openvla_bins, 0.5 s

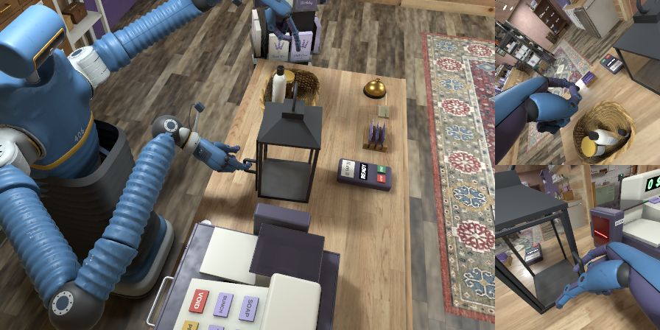R -16 -27 1123, 69 5 73, 51 68 -53, 36, tips 15 5 144, 15 77 142, 6 35 80, -9 31 71. L 85 -383 1161, 0 65 76, -97 -19 16, 0, tips 34 -90 107, 30 -118 142, 6 -31 68, -9 -28 61. Camera 970, 0 -65 -76

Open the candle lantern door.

87 104 149 128 134 136 75 128 128 128 128 128 128 128 128 128 128 128 128 128 128 128 128 128 128 0 128 128 128 128 128 128 128 128 128 128 128 128
